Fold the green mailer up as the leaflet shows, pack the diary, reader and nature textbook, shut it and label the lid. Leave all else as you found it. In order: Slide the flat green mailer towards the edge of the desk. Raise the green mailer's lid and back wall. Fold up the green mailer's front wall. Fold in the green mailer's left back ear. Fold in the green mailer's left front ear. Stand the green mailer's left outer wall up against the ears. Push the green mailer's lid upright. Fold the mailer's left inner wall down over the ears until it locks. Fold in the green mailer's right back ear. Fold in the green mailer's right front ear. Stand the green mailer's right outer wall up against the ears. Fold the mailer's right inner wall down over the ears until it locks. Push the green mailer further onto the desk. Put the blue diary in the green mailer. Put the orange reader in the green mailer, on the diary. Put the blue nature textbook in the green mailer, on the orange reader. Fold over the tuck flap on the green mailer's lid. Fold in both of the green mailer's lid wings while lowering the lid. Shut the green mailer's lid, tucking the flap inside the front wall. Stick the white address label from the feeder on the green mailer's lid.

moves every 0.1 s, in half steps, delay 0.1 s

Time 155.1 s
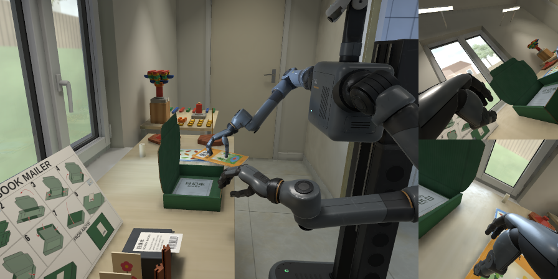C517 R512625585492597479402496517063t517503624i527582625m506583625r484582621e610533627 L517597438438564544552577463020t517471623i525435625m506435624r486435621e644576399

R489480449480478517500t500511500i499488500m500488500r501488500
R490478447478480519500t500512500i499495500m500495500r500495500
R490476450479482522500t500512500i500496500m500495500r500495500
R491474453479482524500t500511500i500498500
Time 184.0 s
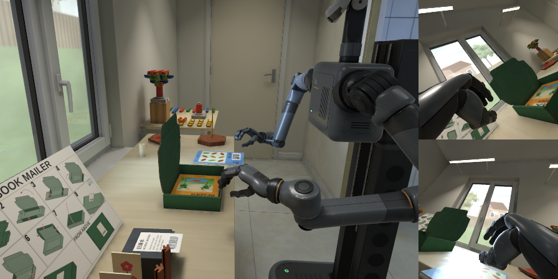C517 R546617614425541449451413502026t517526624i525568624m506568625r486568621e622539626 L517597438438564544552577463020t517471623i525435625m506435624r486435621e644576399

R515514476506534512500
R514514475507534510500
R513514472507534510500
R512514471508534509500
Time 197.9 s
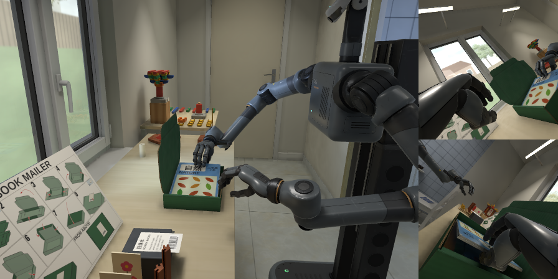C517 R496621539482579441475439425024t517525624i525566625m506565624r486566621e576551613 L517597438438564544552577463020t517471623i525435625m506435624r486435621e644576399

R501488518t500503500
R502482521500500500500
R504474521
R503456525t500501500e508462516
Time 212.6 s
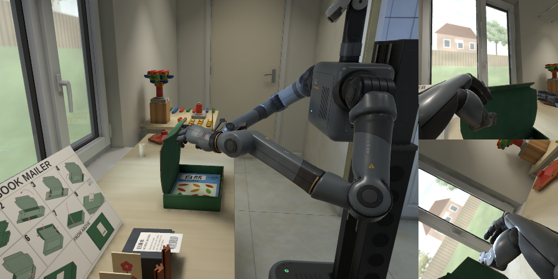C517 R469589569425478438436503577028t517524624i525569625m506569624r485569621e591562615 L487577483471557577583555491028t517475624i526431624m506431625r485431621e596586401

L494510488534512511500
L492510487533512510500e441394425
L487510480533510510500e431398448
L489510482533512510500
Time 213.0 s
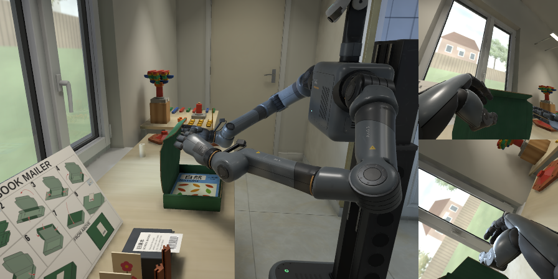C517 R469589569425478438436503577028t517524624i525569625m506569624r485569621e591562615 L486579481474534591578563499028t517475624i526431624m506431625r485431621e589570387

L489508482533512510500
L491510486533510510500
L491512486535506507500
L488512483534502501500
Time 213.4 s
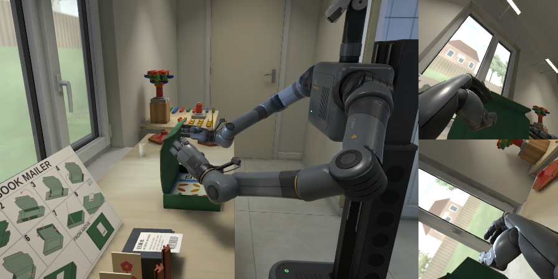C517 R469589569425478438436503577028t517524624i525569625m506569624r485569621e591562615 L483581477480508598574567510028t517475624i526431624m506431625r485431621e579563387

L485514484531494496500
L485512484529488492500
L486512485525482487500
L485510484520480483500
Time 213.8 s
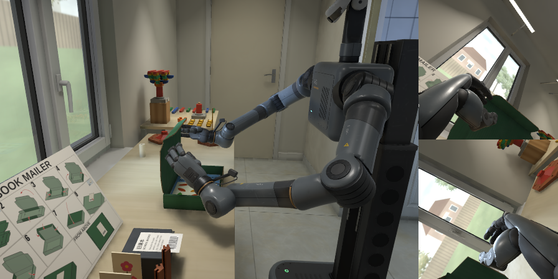C517 R469589569425478438436503577028t517524624i525569625m506569624r485569621e591562615 L480583473474486596575559529028t517475624i526431624m506431625r485431621e577570393

L482510484518480479500e522522507
L482510484518480476500e522520507
L479510484518482476500
L478508483518484476500
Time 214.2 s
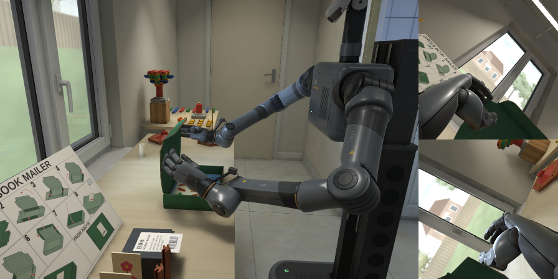C517 R469589569425478438436503577028t517524624i525569625m506569624r485569621e591562615 L475585468455478587578539550028t517475624i526431624m506431625r485431621e583577395

L475508483518484473500
L472510481518486473500
L464510481519490472500
L459512481517492470500
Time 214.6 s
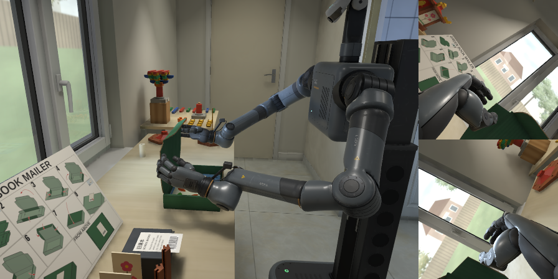C517 R469589569425478438436503577028t517524624i525569625m506569624r485569621e591562615 L469587465444476579578518561028t517475624i526431624m506431625r485431621e586580398

L464508485515494476500
L471504488513496482500
L485502494
L497500498500500497500
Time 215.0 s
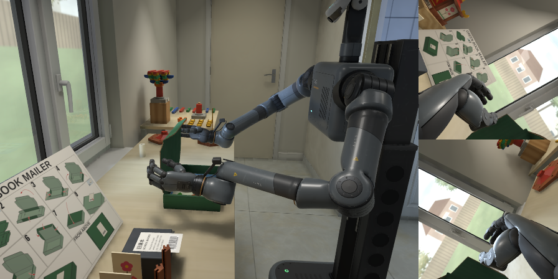C517 R469589569425478438436503577028t517524624i525569625m506569624r485569621e591562615 L461588461437477574576498564028t517475624i526431624m506431625r485431621e585581399

hold
hold
R502500494500498500500 L500500510500504500500
R505500486500496500500 L501500518500506500500
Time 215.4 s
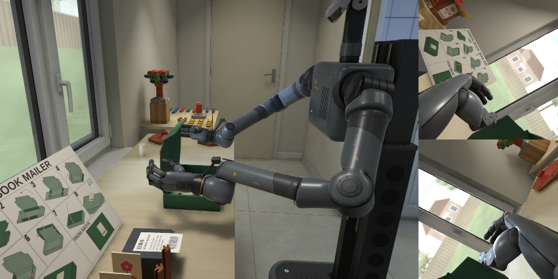C517 R469589569425478437435503576028t517524624i525569625m506569624r485569621e591562615 L461589462438478575577498563028t517475624i526431624m506431625r485431621e584581399

R504500475500490500500 L501500526500510500500
R500500467499486502500 L501500531500512500500
R495500464499486502500 L501500531500512500500
R495500464500486500500 L501500531500512500500
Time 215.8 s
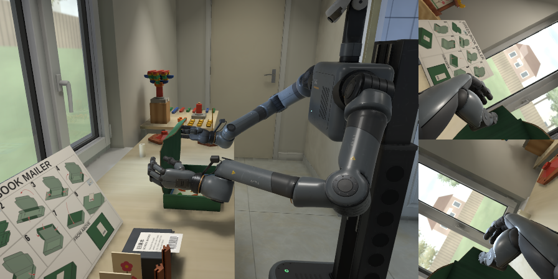C517 R470589563430478432430503571028t517524624i525569625m506569624r485569621e591563614 L462589468443478579582498558028t517475624i526431624m506431625r485431621e583581400

R496500469500488500500 L501500528501512498500
R497500478500492500500 L502500524500510500500
R498498489500496500500 Le493496500
L500500503
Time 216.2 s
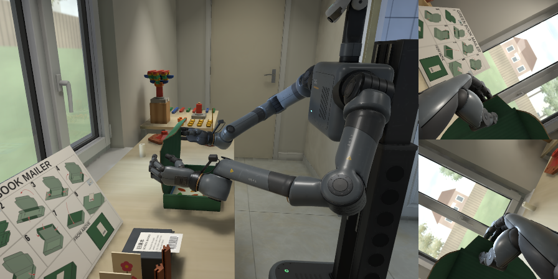C517 R469589557436477427424503566028t517524624i525569625m506569624r485569621e589564613 L462589474450478584586498551028t517475624i526431624m506431625r485431621e581582402

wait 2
Rt500504500i500497500m500498500r500497500 Lt500497500i500502500m500503500r500503500
Rt500506500i500495500m500495500r500495500 Lt500495500i500504500m500505500r500505500
Rr500495500 Lm500505500
Rt500505500i500495500m500495500r500495500 Lt500496500i500504500m500505500r500505500
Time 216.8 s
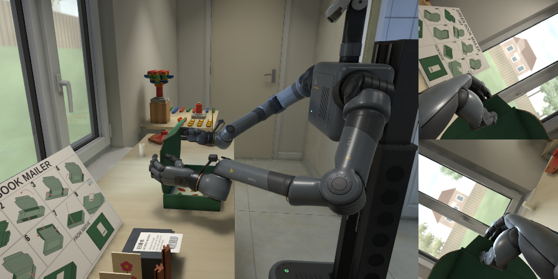C517 R469589557436478427424503565023t517527624i525566625m506567624r486567621e589564613 L462589474450478584586498551024t517473624i525433624m506433625r486433621e580581402

Rt500504500i500495500m500495500r500495500 Lt500496500i500504500m500505500r500505500
Rt500504500i500495500m500495500r500495500 Lt500496500i500504500m500505500r500505500
Rt500504500i500495500m500495500r500494500 Lt500496500i500504500m500505500r500505500
Rt500504500i500495500m500495500r501494500 Lt500496500i500504500m500506500r500505500
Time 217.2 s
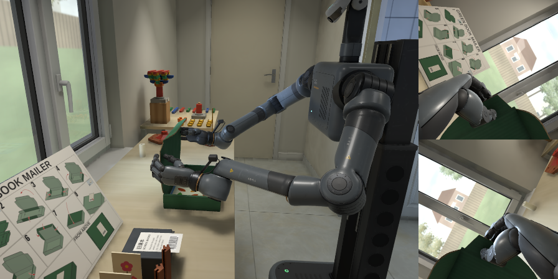C517 R469589557436478427424503565010t517533624i525560625m506560624r486560621e589564613 L462589474450478583586498551012t517467624i525438624m506440625r486440621e580581402

Rt500504500i499495500m500495500r501494500 Lt500496500i500504500m500506500r500505500
Rt500505500i499494500m500495500r501494500 Lt500496500i500504500m500506500r500505500
Rt500499500i500499500m500495500 Lt500496500i500505500r500505500
Rt500505498i500496498m500500499r500498499 Lt500499500i500501500m500501499r500505500
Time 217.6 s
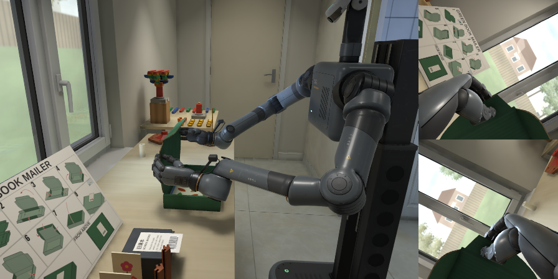C517 R469589557436478427424503565004t517535624i524557626m506555625r487554622e589564613 L462589474450478583586498551004t517464624i525442625m506445625r487445621e580581402

Rt501513495i499493496m500499498r500497499 Lt501492497i500503498m500502498r500502499
R501500498t502520493i499490496m500498498 Lt501485494i500506497m500504497r500503499
Rm500496498r500497499 Lt502481492i499508496m500506497r500504498
Rr500496498 L500500500t502483493i499508497r500504498
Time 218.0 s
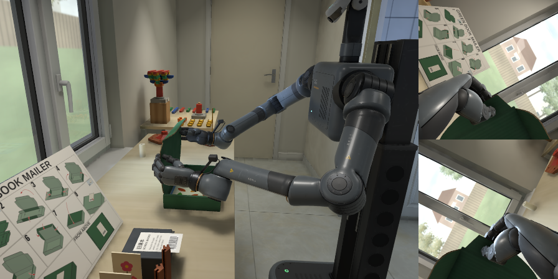C517 R469589557436478427424503565001t517537623i524555624m506554624r487553622e589564613 L462589474450478584586498551001t517463623i524444624m506446625r487447621e580581402

Ri499490496r500495498 Lt502484494
hold
hold
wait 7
R503500500501506498500 L504500501501494498500
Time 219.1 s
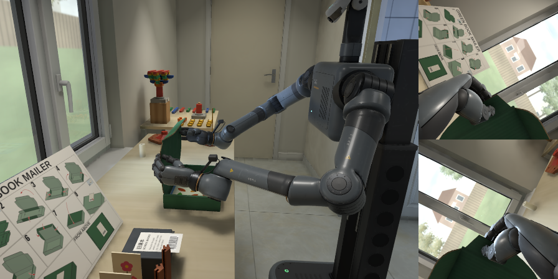C517 R469589557436478426424503565000t517538623i524554624m506554624r487552622e589564613 L462589474450478584586498551000t517462623i524444624m506447624r487447621e580581402

R507500498501514498500 L509500502498486499500
R514500495501520498500 L514500501497480498500
R516500495502524497500e500504497 L516500502497476498500
R516500492504526495500 L516500505497474498500
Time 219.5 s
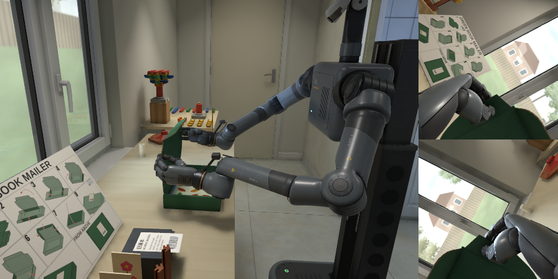C517 R470589556429479432430503572000t517538623i524554624m506554624r487553622e590565612 L463589474442479579581498559000t517462623i524444624m506447625r487447621e582582402

R514502491505524494500t503517494i499491497m500497499r500494497 L516500505495476496500
R516502489505522494500 L517500508493478492500
R515500486506522492500 L517500510493478492500
R514500485507522490500 L516500512493478492500i499507498r501507497
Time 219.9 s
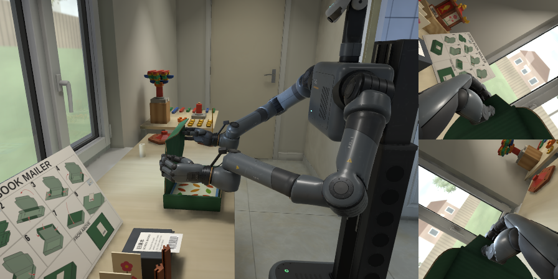C517 R473589555418483446445502583000t517538623i524555625m506555624r487554622e590566611 L466589474428484567569499573000t517461623i524444624m506446625r487445622e583584404

R512500484506524489500r501491496 L516500515493478490500
R512500481505524486500 L517500518491476488500t502487495m500508496r501509496
R511500478505524486500 L516500519492476487500
R510500477504524488500t501513495m500494497r501488494 L514500521494476488500
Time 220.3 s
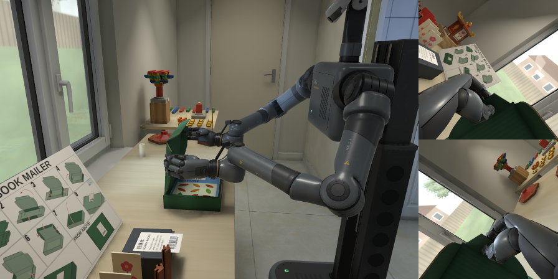C517 R476589553408492461461501592000t518540623i524554625m506555625r487556623e588569608 L469589476416492554554500584000t517459622i524444624m506445625r487444623e583587408

R508500473502522487500 L512500524496478489500
R505500474501520488500 L511500526497480490500t501489496i500506498m500509496r501511495
R502502474500518493500e474518468 L508500526498482493500
R499502474501512496500 L505500526498488496500
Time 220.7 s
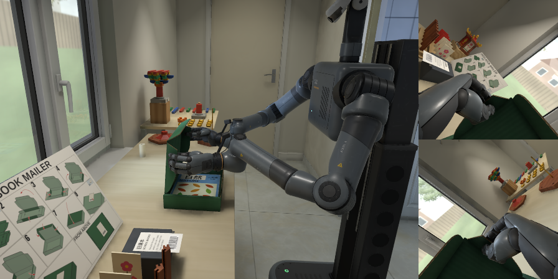C517 R477589550402501478478500598000t518540623i524554625m506555624r487555623e585574602 L471589479408501539539500592000t518459622i524445624m506445625r487444623e582591417

R497502475500506497500 L502502524500494497500
R496502479498502499500m500495498r501491495 L502502521501498498500
R497504480498500499500 L500502520503500500500e490498513
hold
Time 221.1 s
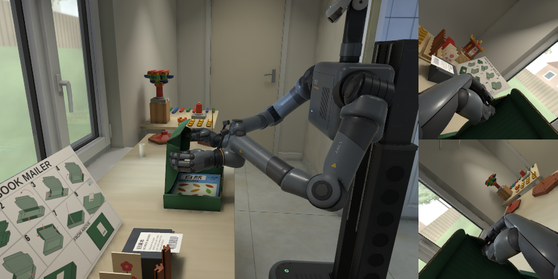C517 R477589547401502486486499599000t518539623i524555625m506555624r487553622e581577597 L472589481405503530530501595000t518461623i524444624m506444625r487446622e580592423

Rt500514495r501493496
hold
R497502488496496499500
Rr500494497
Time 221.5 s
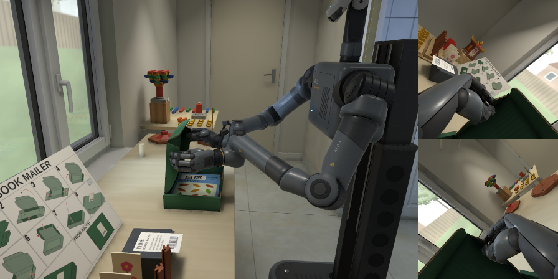C517 R477589547401503487487499599000t518539623i524555625m506556625r487553621e581577597 L472589481404503530530501596000t518461623i524444624m506444625r487446622e580592423

R498504486 L501502516
R508508486 L509506514
R519512484499496502500 L523512512502504501500
R531520486 L534520511503504502500
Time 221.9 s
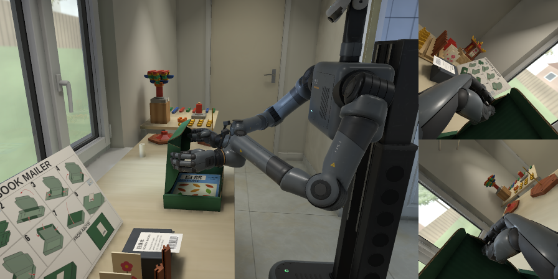C517 R479590547401502487487500599000t517539623i524555625m506556625r487554621e581577597 L473589481404502529529501596000t518461623i524444624m506444626r487446622e580592423

R538526483498494503500 L541526509503504502500
R539532485498496503500 L544532508500504503500
R539534485499496502500 L542534507500504503500t500488496m500511495r500506497
R536536485500496503500e519508502 L540538507503504502500
